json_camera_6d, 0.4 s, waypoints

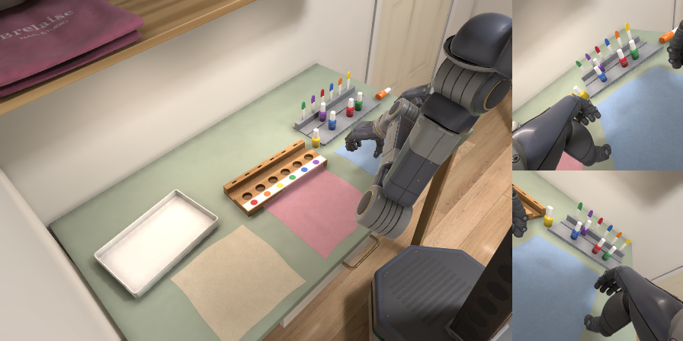R 502 -173 1294, 3 75 66, -66 -49 57, 51, tips 15 14 124, 21 80 125, 4 81 126, -12 81 122, -28 83 109. L 341 -66 1202, 15 66 73, 66 49 -57, 52, tips 15 -14 124, 21 -80 125, 4 -81 126, -12 -81 122, -28 -83 109. Base. Camera 895, -8 -71 -70
{"right": {"position": [0.502, -0.173, 1.294], "rotation": [-0.752, 0.452, -0.479, -0.658, -0.488, 0.573], "gripper": 0.051, "thumb": [0.015, 0.014, 0.124], "index": [0.021, 0.080, 0.125], "middle": [0.004, 0.081, 0.126], "ring": [-0.012, 0.081, 0.122], "little": [-0.028, 0.083, 0.109]}, "left": {"position": [0.341, -0.066, 1.202], "rotation": [0.741, -0.564, 0.364, 0.655, 0.491, -0.575], "gripper": 0.052, "thumb": [0.015, -0.014, 0.124], "index": [0.021, -0.080, 0.125], "middle": [0.004, -0.081, 0.126], "ring": [-0.012, -0.081, 0.122], "little": [-0.028, -0.083, 0.109]}, "base": [0.000, 0.000, 0.000]}

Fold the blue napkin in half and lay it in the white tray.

{"right": {"position": [0.502, -0.152, 1.298], "rotation": [-0.750, 0.447, -0.486, -0.661, -0.487, 0.571], "gripper": 0.052, "thumb": [0.015, 0.014, 0.124], "index": [0.021, 0.079, 0.126], "middle": [0.004, 0.081, 0.126], "ring": [-0.012, 0.081, 0.122], "little": [-0.027, 0.084, 0.109]}, "left": {"position": [0.356, -0.054, 1.215], "rotation": [0.734, -0.572, 0.367, 0.663, 0.485, -0.571], "gripper": 0.052, "thumb": [0.015, -0.014, 0.124], "index": [0.021, -0.080, 0.125], "middle": [0.004, -0.081, 0.126], "ring": [-0.012, -0.081, 0.122], "little": [-0.027, -0.084, 0.109]}, "base": [0.000, 0.000, 0.000]}
